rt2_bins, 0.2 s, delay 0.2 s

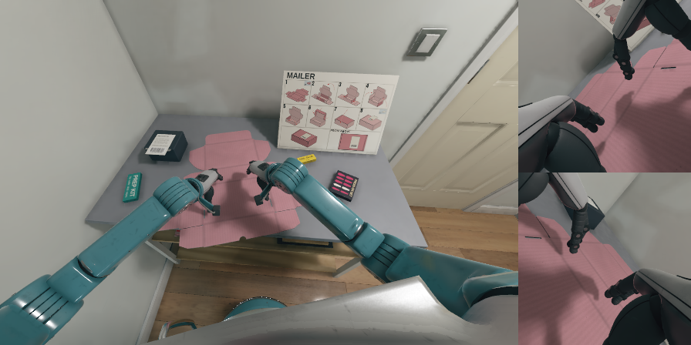R 504 -84 43, 12 4 -99, 94 33 12, 96, tips 15 -12 123, 21 106 124, 4 107 125. L 496 67 42, 12 -4 -99, -93 35 -12, 96, tips 15 12 123, 21 -106 124, 4 -106 125. Base. Camera 134 -15 581, 61 -12 -78, -19 -98 0

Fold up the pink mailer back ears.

0 148 104 137 135 113 147 58 127 134 128 128 122 128 128 122 128 150 153 136 120 114 109 63 127 122 127 128 133 127 128 133 128 128 128 128
